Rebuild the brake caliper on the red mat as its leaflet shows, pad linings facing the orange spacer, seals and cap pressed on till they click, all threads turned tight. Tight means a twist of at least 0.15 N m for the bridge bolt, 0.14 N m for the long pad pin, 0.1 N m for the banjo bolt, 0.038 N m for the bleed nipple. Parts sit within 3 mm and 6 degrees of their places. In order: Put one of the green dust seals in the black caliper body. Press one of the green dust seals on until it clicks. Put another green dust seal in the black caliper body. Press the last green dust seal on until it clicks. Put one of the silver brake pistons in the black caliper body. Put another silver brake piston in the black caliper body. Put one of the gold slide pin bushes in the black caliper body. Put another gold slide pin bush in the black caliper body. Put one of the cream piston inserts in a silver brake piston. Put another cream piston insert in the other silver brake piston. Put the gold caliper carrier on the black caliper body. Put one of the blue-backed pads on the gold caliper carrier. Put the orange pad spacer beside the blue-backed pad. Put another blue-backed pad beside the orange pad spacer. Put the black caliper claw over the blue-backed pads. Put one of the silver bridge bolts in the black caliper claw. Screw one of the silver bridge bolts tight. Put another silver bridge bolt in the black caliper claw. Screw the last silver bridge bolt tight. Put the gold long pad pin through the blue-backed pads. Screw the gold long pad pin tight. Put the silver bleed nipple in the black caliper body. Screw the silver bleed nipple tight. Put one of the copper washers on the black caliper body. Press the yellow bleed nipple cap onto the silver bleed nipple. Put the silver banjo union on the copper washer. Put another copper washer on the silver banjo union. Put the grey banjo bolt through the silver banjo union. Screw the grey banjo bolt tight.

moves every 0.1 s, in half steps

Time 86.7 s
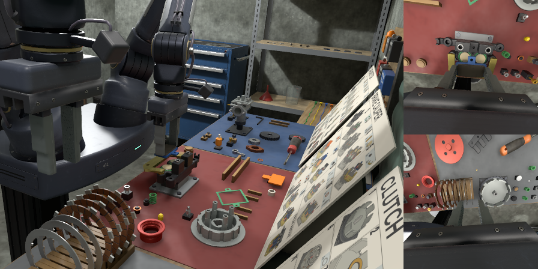C520 R460549351500600500460500409030e405466402 L485583445500600501461501408056e490473506

L492532496498504501500
L498510501
hold
hold
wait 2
L501498504
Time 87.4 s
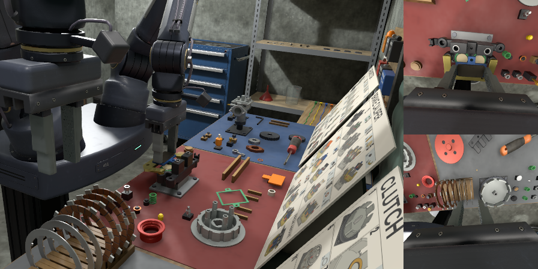C520 R460549351500600500459500409030e405466402 L484586444500600500460500408056e491475502

hold
L501498504
hold
hold
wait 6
L509500499500502500500
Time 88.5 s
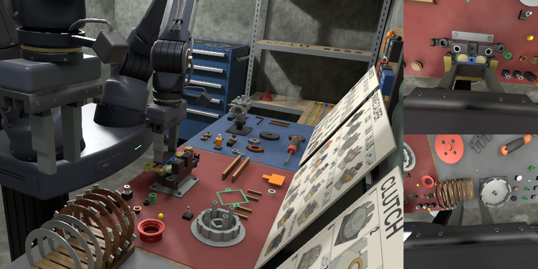C520 R460549351500600500460500409030e405466402 L485585445500600500460500408056e491475503

L518504495501502502500
L521508492
L518508495
L509504499
hold
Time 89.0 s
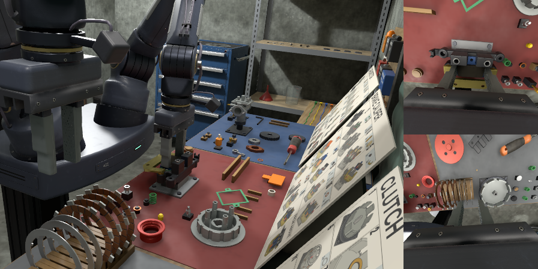C520 R460549351500600500460500409030e405466402 L489587443499600501459500409056e494477501

hold
L500498503500500500510
L500500503500500500507
hold
L498498501
hold
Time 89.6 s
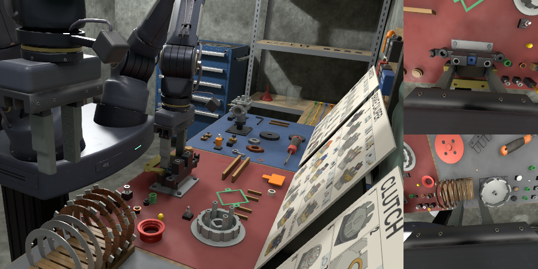C520 R460549351500600500460500409030e405466402 L489587443499600501459501409063e494477501

hold
L500498503
L500488503
L500476503
L498472501
L498476501
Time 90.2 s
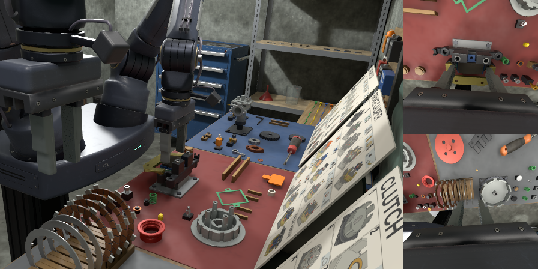C520 R460549351500600500460500409030e405466402 L489583443499600501459501409063e493475503

L500486503
hold
L498498504
hold
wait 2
L521490505e512504514
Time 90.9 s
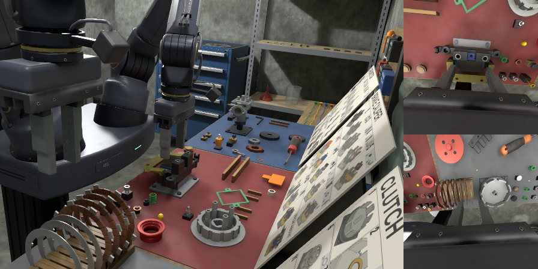C520 R460549351500600500460500409030e405466402 L489582443499600501459501409063e492475504

L543484509
L576488515
L599498519
L611506520499500498500
L613510522
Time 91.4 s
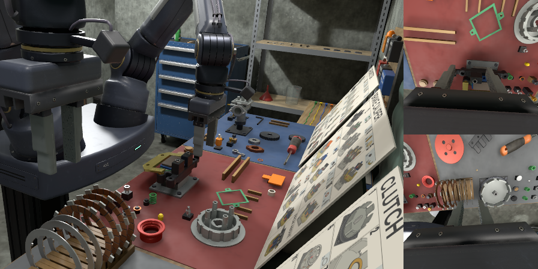C520 R460549352500600500460500409030e405466403 L507580446499600501459500409063e499478510

L614510520
L617512521
L613512522499498498500
L613514522
L606526519e547550501
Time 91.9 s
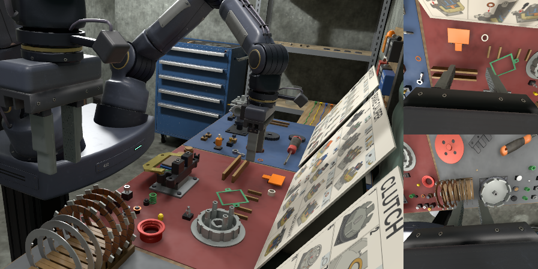C520 R460549352500600500459500409030e405466403 L542584452499600500460500408063e510487512

L590540518
L557548512
L521544505
L503526500
L498510501
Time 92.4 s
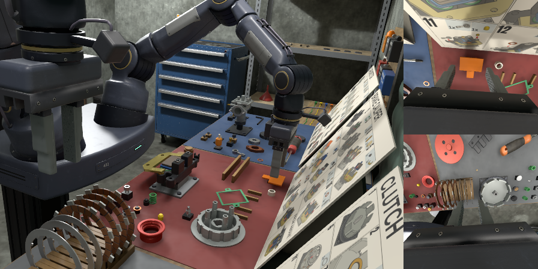C520 R460549352500600500460500409030e405466403 L555594454499600500460500408063e517497511

hold
hold
L498508501
L498520501
L498524501
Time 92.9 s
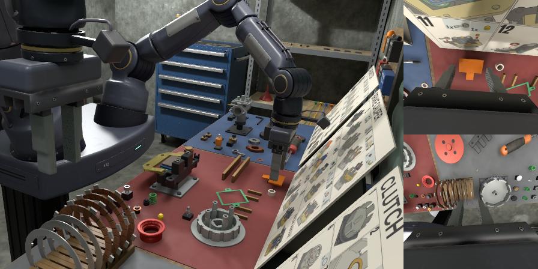C520 R460549352500600500460500409030e405466403 L555597454500600500460500408063e518498510

L498520501
L498512501
hold
hold
L498498501499500498481
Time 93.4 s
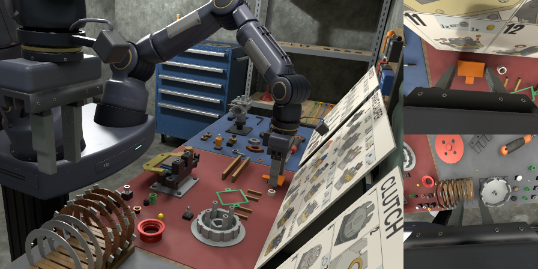C520 R460549352500600500460500409030e405466403 L555600454500600500460500408063e519499509

hold
L500498503500500500500
hold
hold
hold
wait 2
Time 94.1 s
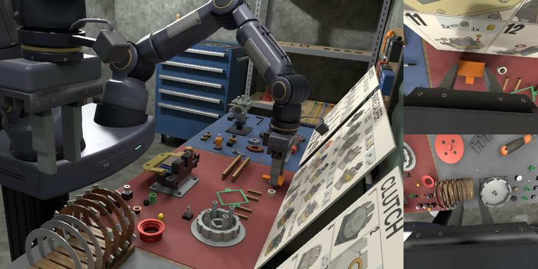C520 R460549352500600500460500409030e405466403 L555600454500600500460500408053e519499509

L498470501
L493440500
L463422496
L428420491
L399444488
